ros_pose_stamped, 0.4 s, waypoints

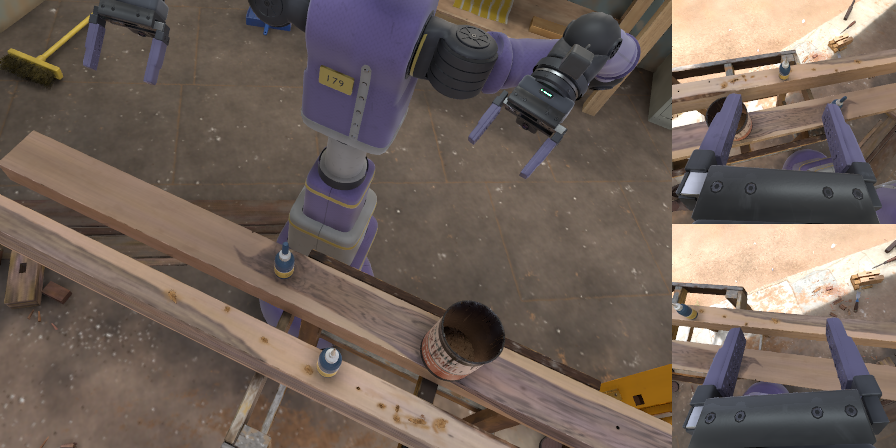R 346 -227 1308, 81 16 -56, 20 -98 0, 68. L 230 256 1311, 83 -25 -50, -30 -95 -3, 68. Camera 693 170 1760, -50 -11 -86, -41 91 12
right_pose: {position: {x: 0.3460, y: -0.2268, z: 1.3083}, orientation: {x: -0.879, y: -0.091, z: -0.466, w: 0.046}}
right_gripper: {position: 0.0680}
left_pose: {position: {x: 0.2299, y: 0.2565, z: 1.3109}, orientation: {x: 0.855, y: -0.138, z: 0.495, w: 0.064}}
left_gripper: {position: 0.0680}

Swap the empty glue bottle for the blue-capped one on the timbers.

right_pose: {position: {x: 0.3372, y: -0.1863, z: 1.1590}, orientation: {x: -0.841, y: -0.242, z: -0.439, w: 0.201}}
left_pose: {position: {x: 0.3471, y: 0.2583, z: 1.2349}, orientation: {x: 0.916, y: -0.182, z: 0.332, w: 0.128}}
